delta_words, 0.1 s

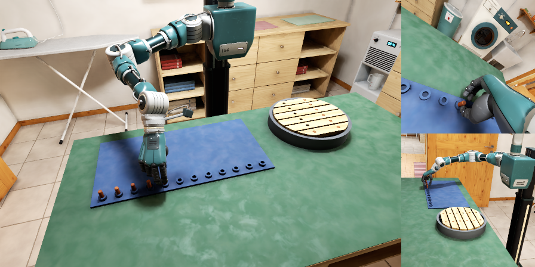R -137 530 486, 0 100 0, 0 0 -100, 20, tips 15 29 124, 24 65 125, 7 63 126, -10 41 66, -21 39 60. Base. Camera 586, -2 61 79, 100 4 0

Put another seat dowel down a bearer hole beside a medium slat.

R down 12 tipaway 0 close 7t500504500i500496500m500494500r500500500l500500500
